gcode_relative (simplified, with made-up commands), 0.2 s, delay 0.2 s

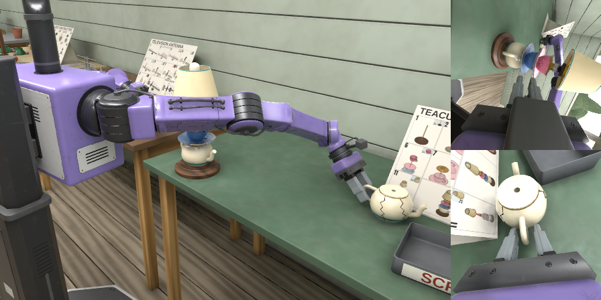R 559 -693 39, -11 -70 -71, -99 15 0, 35. L 434 30 185, 8 -91 -40, 4 -39 92, 14. Base. Camera -458 -942 594, 74 55 -40, 60 -80 0

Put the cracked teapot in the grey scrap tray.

T1 G91 G1 X0.0 Y0.0 Z0.0 A-0.3 B-0.3 C0.0 S0.0
